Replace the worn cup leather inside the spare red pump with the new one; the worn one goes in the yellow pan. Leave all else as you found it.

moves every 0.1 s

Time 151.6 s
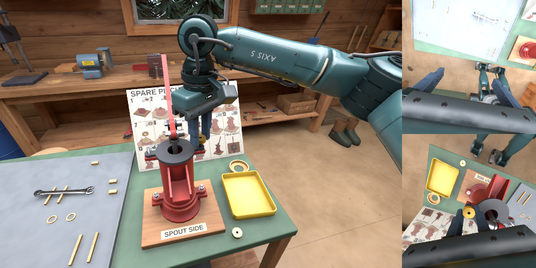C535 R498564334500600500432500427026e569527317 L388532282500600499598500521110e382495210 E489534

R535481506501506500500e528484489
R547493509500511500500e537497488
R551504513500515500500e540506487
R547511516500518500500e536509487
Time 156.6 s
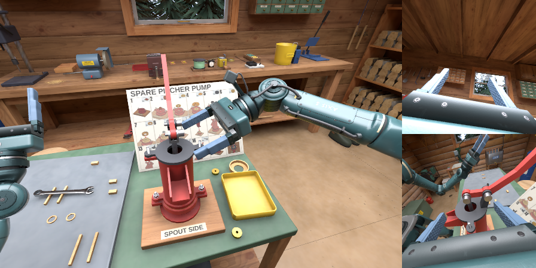C535 R490564334412537472470500595110e599551305 L397537337476429567592506540090e404609233 E489534

L515504489506471517500
L519505488506471517500
L523505486506471517500
L526505485507472518500
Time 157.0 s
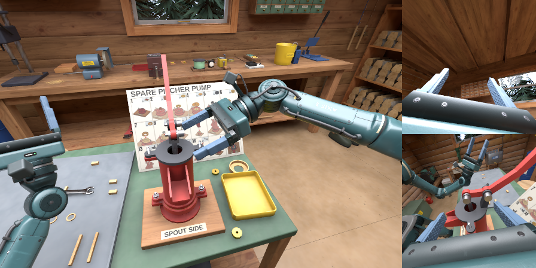C535 R490564334412537472470500595110e599551305 L405539331470417548562521575090e412612236 E489534

R500500500 L530506484507472518500
L534506483508472518500e513504505
L538507480509473518500e512504505
L541509478510473518500e513503504
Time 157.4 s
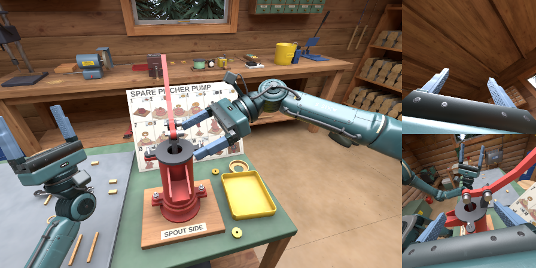C535 R490564334412537472470500595110e599551305 L419542324479406527520523595090e418614238 E489534

L546512477512474517500e515503504
L547513476513475516500e514503504
L541513478512480514500
L531511483510485510500
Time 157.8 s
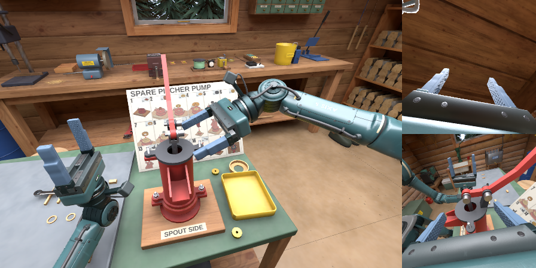C535 R490564334411537472470500595110e599551305 L438547314495400505481506598090e424615239 E489534

L518506491506492506500
L506502497
hold
hold
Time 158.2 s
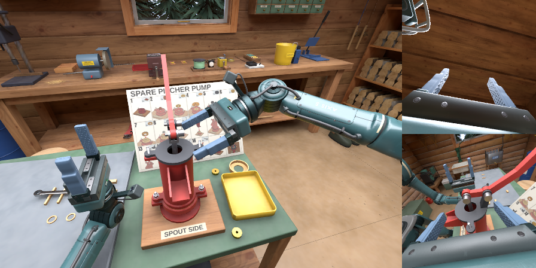C535 R490564334412537472470500595110e599551305 L443549312500400500474500597090e425616240 E489534

hold
hold
hold
R488509498500500500491
R477517495
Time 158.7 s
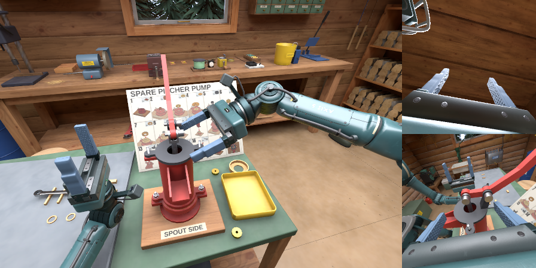C535 R487567333412537472470500595110e598552306 L442548312500400500474500597090e425616240 E489534

R474518494500499500500
R479513495
R488508497
hold
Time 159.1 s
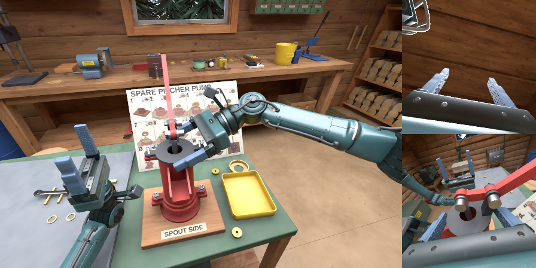C535 R480572331412537471469500595101e593555308 L442549312500400500474500597090e425616240 E489534

hold
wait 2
R500500500500500500460
R500500500500500500460
R500500500500500500460
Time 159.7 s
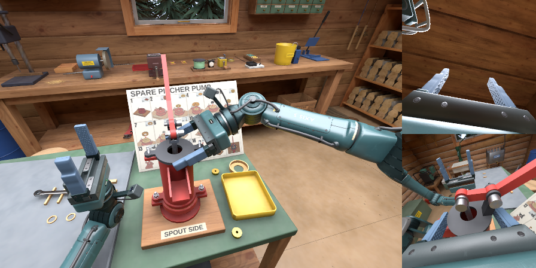C535 R480572331412537471469500595093e593555309 L442549312500400500474500597090e425616240 E489534

R500500500500500500460
R500500500500500500490
R500499500500500500490
R500499500500500500490
hold
R500496500
R500491500
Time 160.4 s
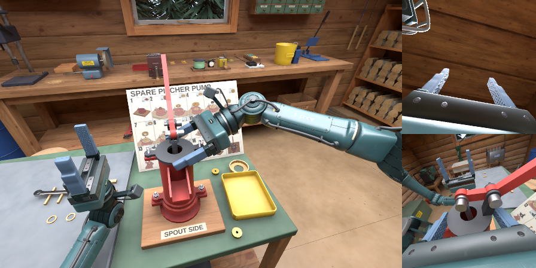C535 R480572331412538471469501595092e593555308 L442549312500400500474500597090e425616240 E489534

R500483500
R500474500
R500470499e500484502
R501468499
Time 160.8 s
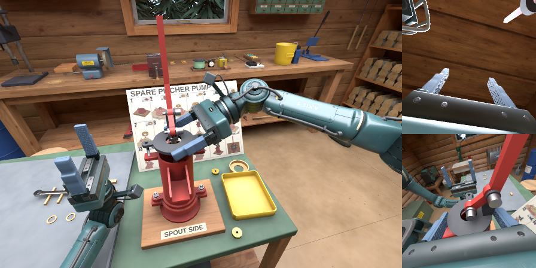C535 R480563330412538471469501595092e593551309 L442549312500400500474500597090e425616240 E489534

R502464499
R502458498
R501454497
R501450498
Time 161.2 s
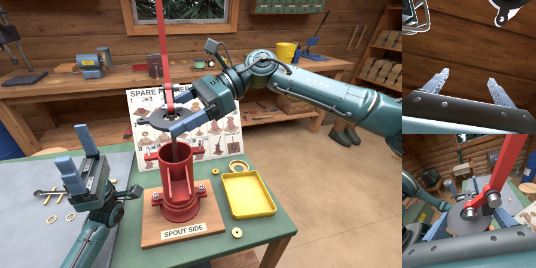C535 R480546330412538471469501595092e592544310 L442549312500400500474500597090e425616239 E489534

R501450497502500501500
R501449497
R501449498e494477501
R501449499e492476501
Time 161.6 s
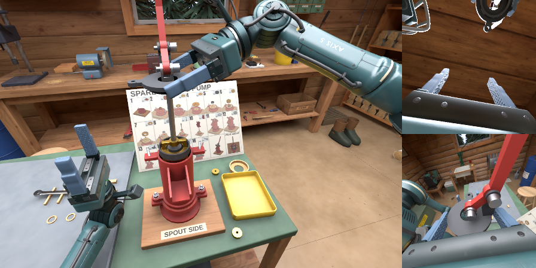C535 R480527329413539471469501595092e590534311 L442549312500400500474500597090e425616239 E489534

R498450498e490477501
R494450495e487476501
R487452492e482475502
R481455489e480474501
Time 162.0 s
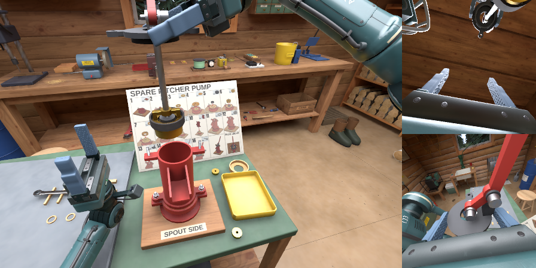C535 R476507327413539471469501595092e583524311 L442549312500400500474500597090e425616239 E489534

R475461487
R470468484501501502500
R465476481
R459482479
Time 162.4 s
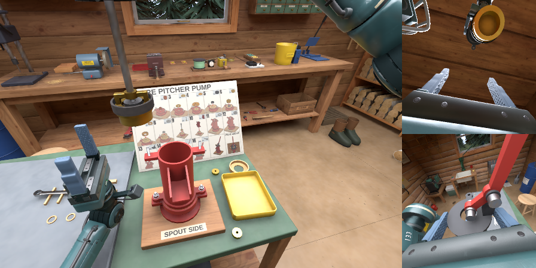C535 R462496320412538471469501595092e572514312 L442549312500400500474500597090e425616239 E489534

R458488479
R461493480
R468497483
R475500487
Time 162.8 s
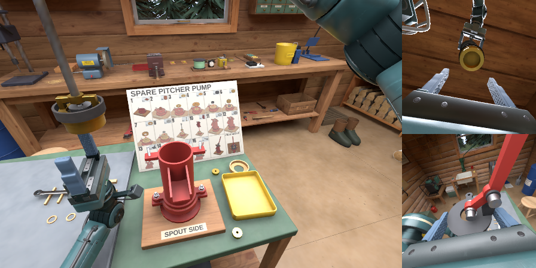C535 R446495312412538471469501595092e560509312 L442549312500400500474500597090e425616240 E489534

R481505490
R487509493
R492512496
R498512498
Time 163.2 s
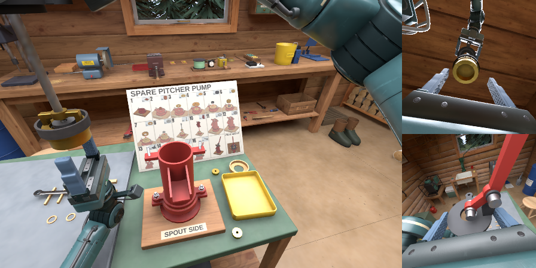C535 R440500309412538471469501595092e556510312 L442549312500400500474500597090e425616239 E489534

R501511499e505504502
R502508500e505503501
R502504500e503502501
hold
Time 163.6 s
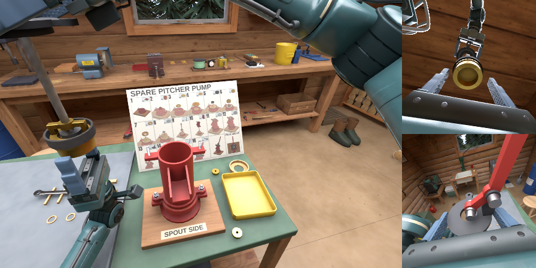C535 R440506309412538471469501595092e558512313 L442549312500400500474500597090e425616239 E489534

hold
hold
hold
hold
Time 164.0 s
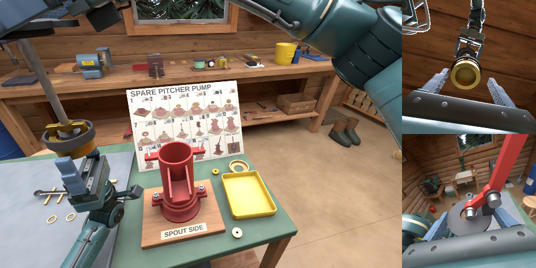C535 R440506309412538471469501595092e558512313 L442549312500400500474500597090e425616239 E489534

hold
hold
R502494498
hold
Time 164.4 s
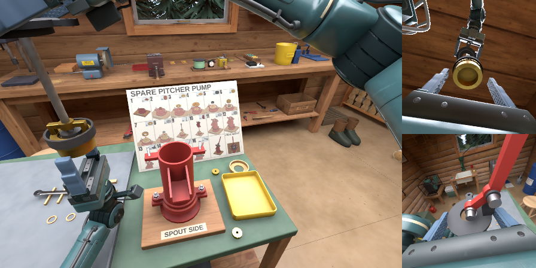C535 R440505309412538471469501595092e558512313 L442549312500400500474500597090e425616239 E489534

hold
hold
hold
hold
